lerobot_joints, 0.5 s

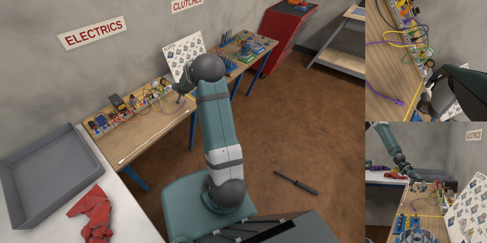R joints 4 44 98 -11 -40, 718 -58 948, 26 -41 -87, 89 45 6, 8, tips 18 31 106, 18 63 108, 6 44 74. Torso joints 686. Base. Camera 9 151 1629, 56 -18 -81, -30 -95 0
{"j1.pos": 4.1, "j2.pos": 44.0, "j3.pos": 98.2, "j4.pos": -10.7, "j5.pos": -40.2, "grip.pos": 8, "thumb_x.pos": 17.6, "thumb_y.pos": 30.9, "thumb_z.pos": 106.2, "index_x.pos": 17.8, "index_y.pos": 63.5, "index_z.pos": 108.0, "middle_x.pos": 6.0, "middle_y.pos": 43.6, "middle_z.pos": 74.2, "t1.pos": 686.5, "forward.pos": 0.0, "left.pos": 0.0, "turn_left.pos": 0.0}

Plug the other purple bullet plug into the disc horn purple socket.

{"j1.pos": 6.9, "j2.pos": 49.7, "j3.pos": 96.7, "j4.pos": -15.6, "j5.pos": -44.6, "grip.pos": 8, "thumb_x.pos": 17.6, "thumb_y.pos": 31.0, "thumb_z.pos": 106.2, "index_x.pos": 17.8, "index_y.pos": 63.6, "index_z.pos": 107.6, "middle_x.pos": 6.0, "middle_y.pos": 43.6, "middle_z.pos": 74.1, "t1.pos": 686.6, "forward.pos": 0.0, "left.pos": 0.0, "turn_left.pos": 0.0}
